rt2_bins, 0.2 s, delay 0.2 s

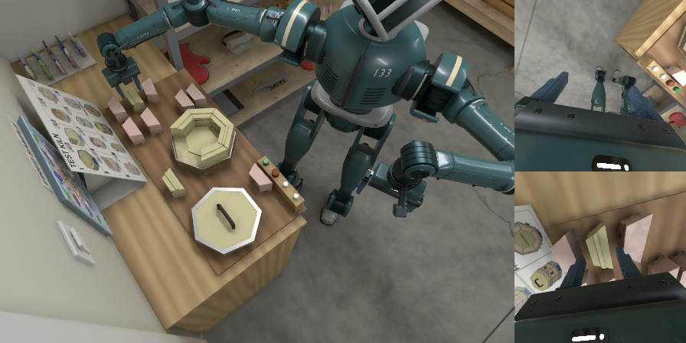R 319 -722 899, 0 0 -100, -91 40 0, 55. L 380 201 1075, 0 0 -100, 0 -100 0, 110. Base. Camera 831 69 1872, -41 -21 -89, -48 88 2

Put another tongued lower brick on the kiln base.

0 129 128 123 128 128 128 126 128 128 128 128 128 128 0 128 128 128
